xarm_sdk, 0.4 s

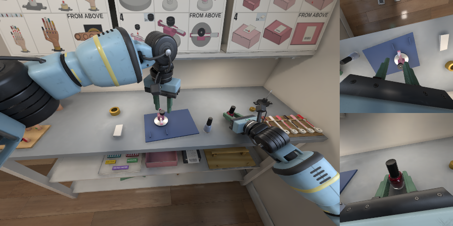R 641 -310 806, 93 20 -31, 22 -98 1, 35. L 571 14 916, 0 0 -100, 38 92 0, 38. Base. Head -1 43. Camera 228 -2 1210, 73 -2 -68, -3 -100 0
right.set_servo_cartesian([641.5, -310.4, 805.6, 178.4, -71.7, 14.1])
right.set_gripper_position(267)
left.set_servo_cartesian([570.8, 14.1, 916.3, 179.9, -0.1, 157.6])
left.set_gripper_position(293)
base.move(0.0, 0.0, 0.0)
head.move(-1.5, 43.1)

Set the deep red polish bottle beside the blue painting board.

right.set_servo_cartesian([641.5, -309.4, 818.6, 178.4, -71.6, 14.1])
right.set_gripper_position(152)
left.set_servo_cartesian([570.8, 14.1, 916.4, 179.9, -0.1, 157.6])
base.move(0.2, -0.1, 0.0)
head.move(-1.6, 42.9)
